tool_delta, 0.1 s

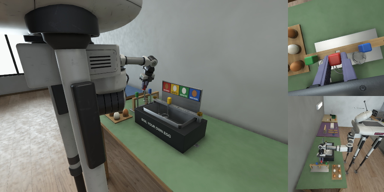R 0 293 1042, -24 92 31, 78 0 63, 21. Base. Camera 1275, 0 33 94, 100 1 0

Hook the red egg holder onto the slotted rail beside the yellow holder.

R504498447494500513492 B500500500
